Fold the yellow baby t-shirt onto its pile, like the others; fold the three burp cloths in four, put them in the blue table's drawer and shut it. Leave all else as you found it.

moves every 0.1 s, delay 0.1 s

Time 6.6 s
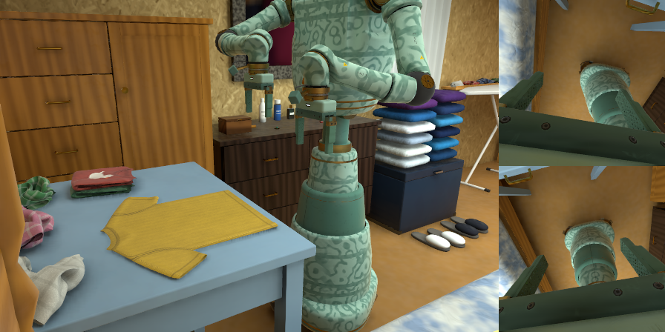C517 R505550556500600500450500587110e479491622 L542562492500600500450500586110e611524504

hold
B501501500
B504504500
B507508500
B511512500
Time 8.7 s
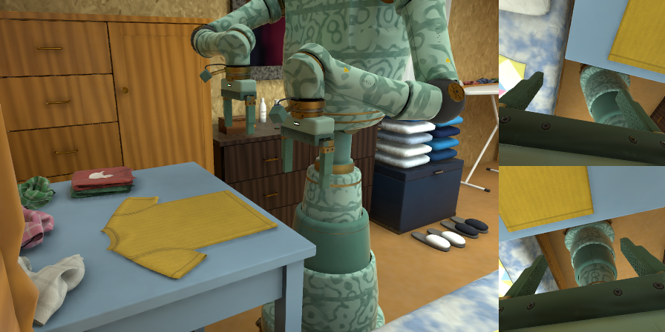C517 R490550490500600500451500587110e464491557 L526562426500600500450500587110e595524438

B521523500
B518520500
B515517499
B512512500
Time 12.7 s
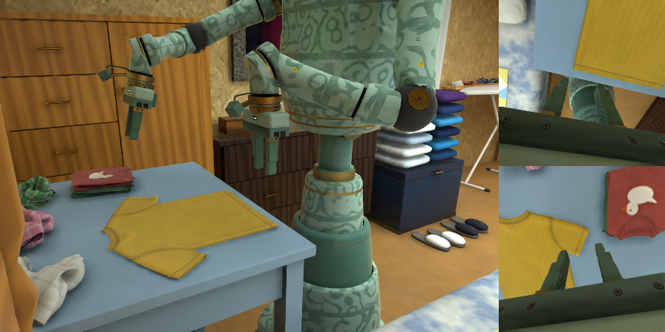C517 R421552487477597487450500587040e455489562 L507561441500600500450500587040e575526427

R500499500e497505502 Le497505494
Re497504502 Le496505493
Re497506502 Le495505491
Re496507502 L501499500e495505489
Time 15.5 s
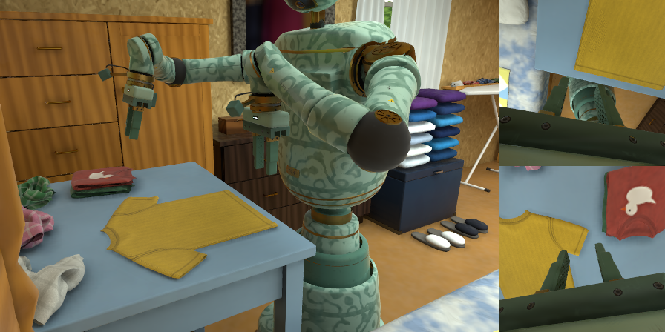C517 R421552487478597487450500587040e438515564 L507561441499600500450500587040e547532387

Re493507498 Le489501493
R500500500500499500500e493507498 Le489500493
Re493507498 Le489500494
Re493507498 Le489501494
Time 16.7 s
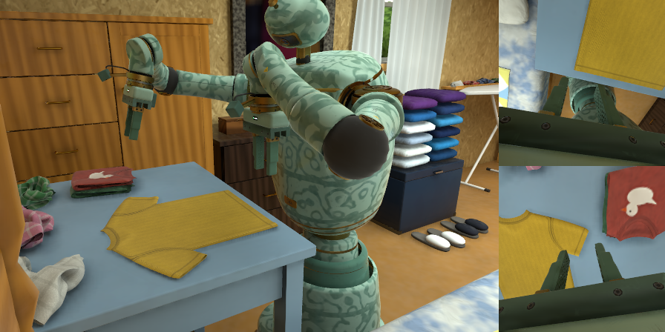C517 R421552487478597487450500586040e431522562 L507561441499600500450500587040e537533381

L500501500
hold
hold
hold
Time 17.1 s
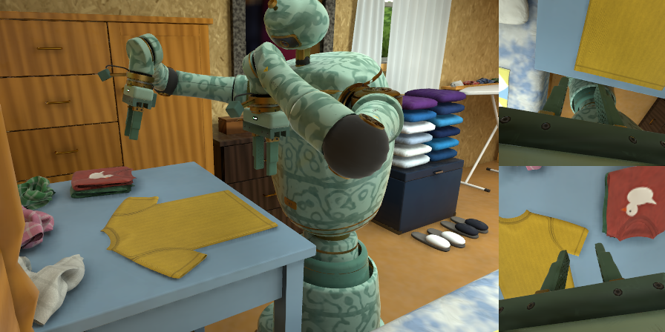C517 R421552487478597487450500586040e431522562 L507561441499600500450500587040e537533381

R500501500 L500500502
R500504500501500499500 L497501508e492494503
R500508499502500498500 L492502517500500499497e482489508
R500514497503500496500 L486505527e471487516
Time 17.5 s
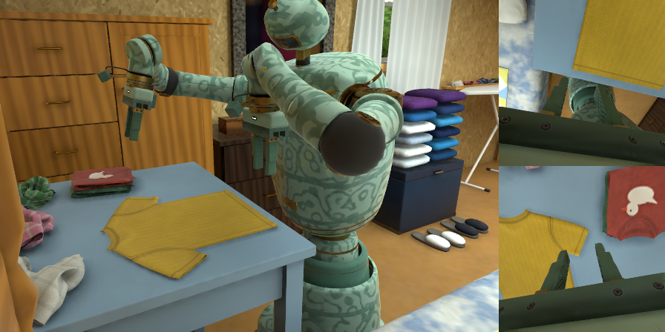C517 R421554486479597488450500586040e430523561 L506562444500600500450500587037e533530383

R501517496503500495497 L483507535500500500500e466487521
R502520496503500494497 L483510538e465488524
R501521497503500494500 L482512538500500501496e467489525
R500523497503500494500 L482515536e470490526
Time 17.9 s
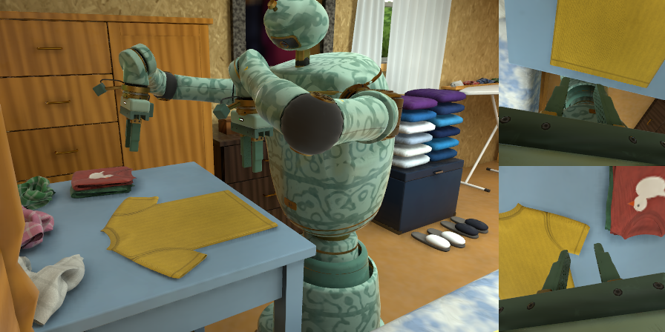C517 R421561485486599492450500586037e430526559 L499565457501600499450501587033e522526390

R501522497503500495500 L483516534e473497525
R502523497504501494500 L484517534e473506527
R501524497504501494500 L485518533501499501497e474513528
R501525497503500495500 L485519532e477516527
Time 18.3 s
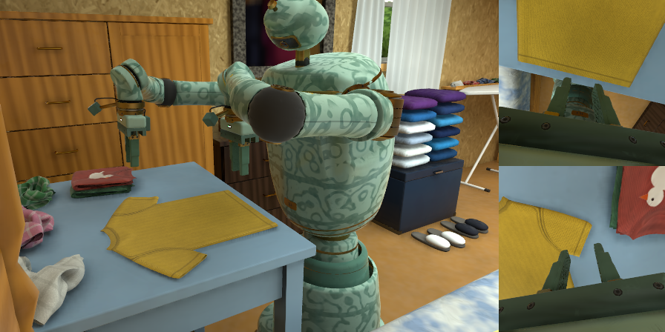C517 R421571483495600498450499587037e430531555 L492572471501600499450501587030e510524401

R502525497502500496500 L485520531e479519527
R501525497 L486523530
R500527497 L487526528
R500526497 L488526525
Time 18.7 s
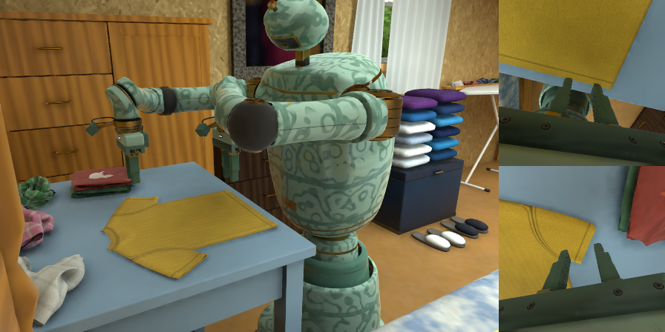C517 R421583482500600501451499587037e430539552 L485582485501600499449501586030e499533415

R500523498 L490525522
R500518499 L493521517e494522516
R500513499 L495515512
R501507499 L497508506
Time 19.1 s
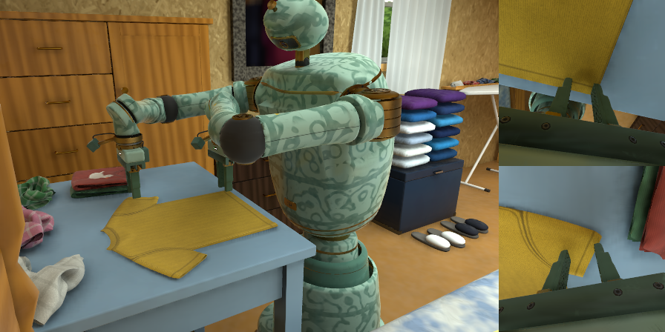C517 R421591481500600501450499587037e431545552 L481591492501600500449501586030e496540422

hold
hold
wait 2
R500501500 L501501501
R500502500 L501502501
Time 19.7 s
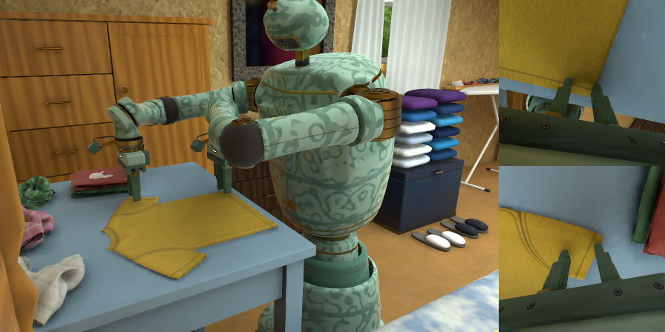C517 R421592481499600500450499587037e431545552 L481592493500600500449500586030e496541423

R501503500 L501502500
R501502501 L500502500
R501502501 L501502500
R500503500 L501502500
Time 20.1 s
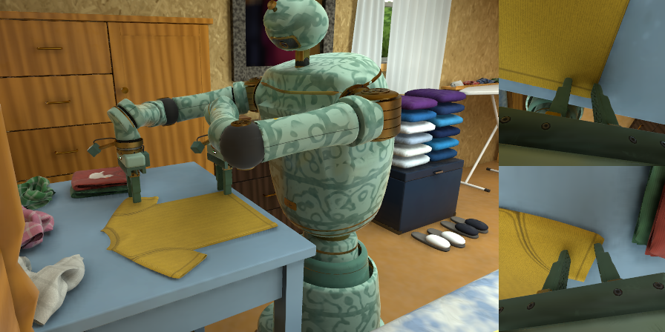C517 R421593481499600500450499587037e431546552 L481593493500600500449500586030e496542423

R500503500 L500502500
R501503500 L500503500500501500497
R501502501500500500497 L501503501500501500496
R501502500500500500509 L501502500
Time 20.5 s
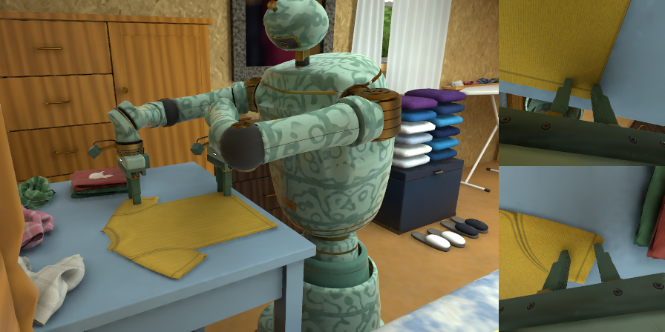C517 R421595481499600500450499587035e431547552 L481594493500600500450500587026e496543423

R500503500 L500502500
hold
hold
L500502500500500500503
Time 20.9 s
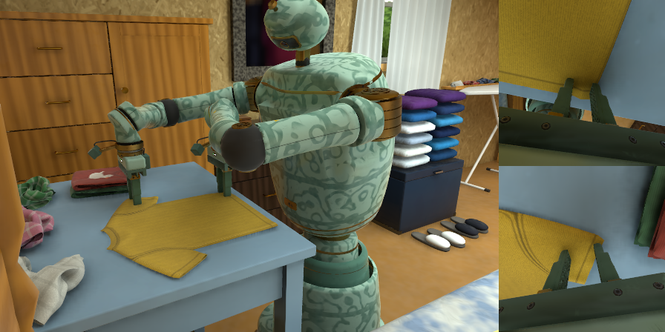C517 R421595481499600500450500587036e431547552 L481594493500600500450500587026e496543423

hold
hold
R500502500500500500495 L501502500500500500495
hold
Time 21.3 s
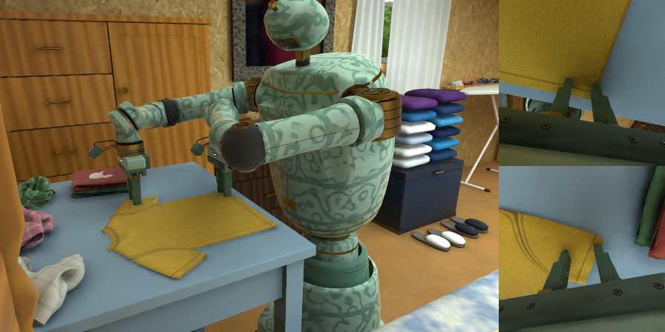C517 R421595481499600500451500587036e431547552 L481594493500600500450500587024e496543423

R501503499500500500490 L501502499500500500496
R502502498 L501502498
R502502498500500500494 L501502498500500500496
R502502497 L501502498
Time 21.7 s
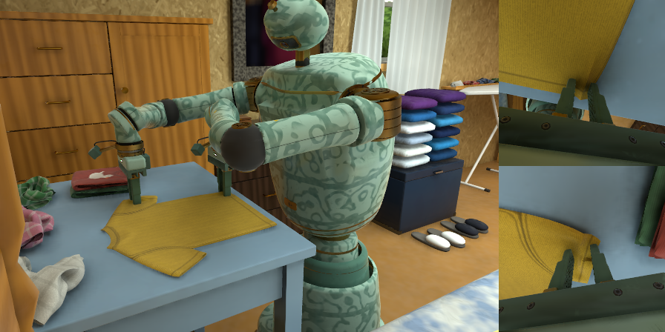C517 R421595481499600500451499587020e431547552 L481594493500600500450500587016e496543423

R502503498500500500495 L501502498500499500496
R502503498
R502502498500499500495 L501502498500500500497
R502502497 L502502497
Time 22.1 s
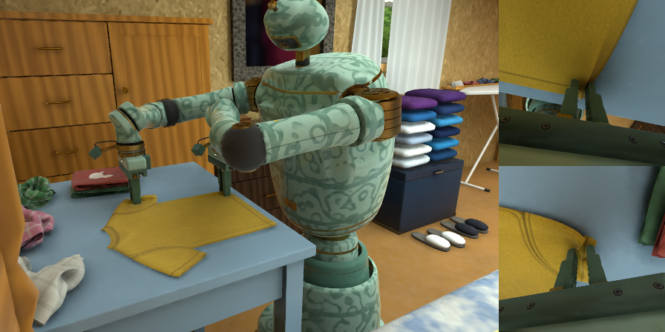C517 R422595480499600500450499587011e431547551 L481594492500600500450500586009e497543422

R502502497500500499497 L502503497500500500497
R502503497
R502503498500500500495 L501502498
R502502498
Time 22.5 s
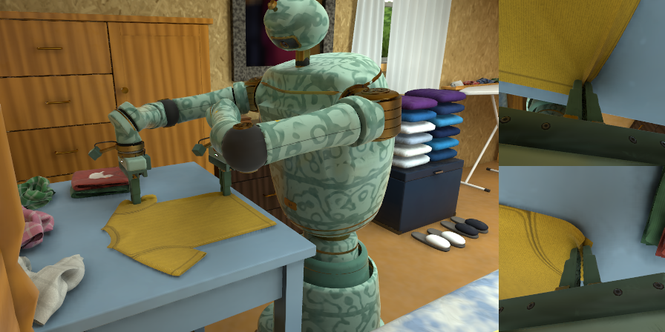C517 R422595479500600500450500587004e431547550 L482594492500600500450500586003e497543421

L501502497
R501503498
hold
hold
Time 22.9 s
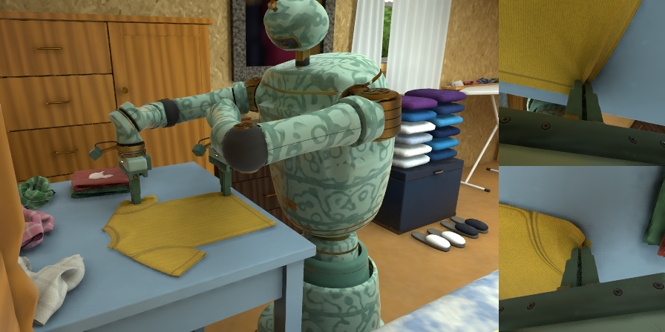C517 R423595478499600500450499587004e431547549 L482594491500600500449500586003e497543421

L501503499
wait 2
R501498499501500500500 L501501499501500500500
R502493497 L501499499503500501500
R504486495502500501500 L501496499505501503500
R505481494504500502500 L501493498506501504500
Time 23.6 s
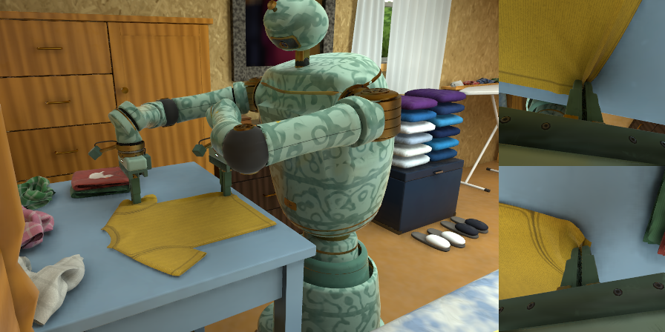C517 R423593478499600501450499587004e431544548 L482594491499600503450497586003e498544418

R506480492504500502500 L502493498507500504500
R506483490504500502500 L502494498508500504500
R507485488504500503500 L502495498508500505500
R508486487504500503500 L502495497508500505500
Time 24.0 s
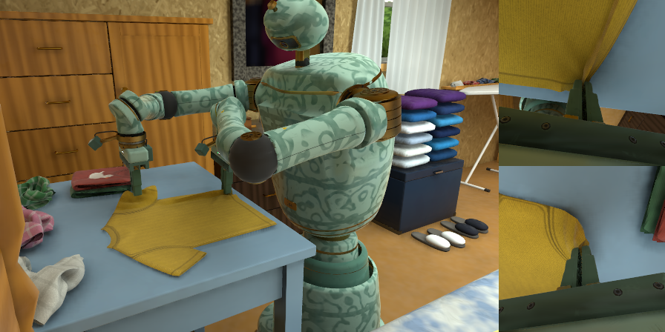C517 R425586474496600507451492587004e432537541 L482591490493599514451485586003e503548412

R510486486504499502500 L503495497508500504500e515518485
R510487485504499502500 L503495497509500504500e516519486
R510489483504500503500 L503497497509500505500
R511491483505500503500 L503497496508500505500
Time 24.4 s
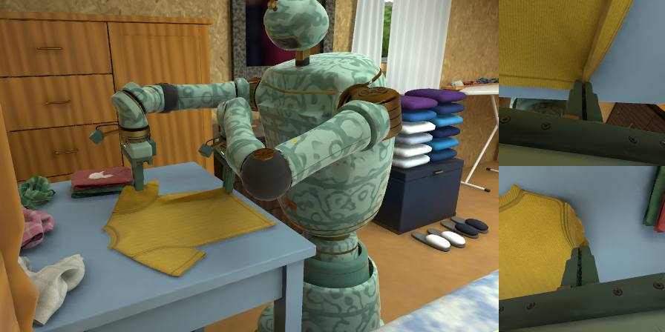C517 R429581469493599512450486586004e434532534 L483589489487596524452473583003e507553408

R511494483504500503500 L503497496508500504500
R511496484504500503500 L502498496508500504500
R511500484504500503500 L503500497508500504500
R510502483505500503500e514500474 L503500497508500504500
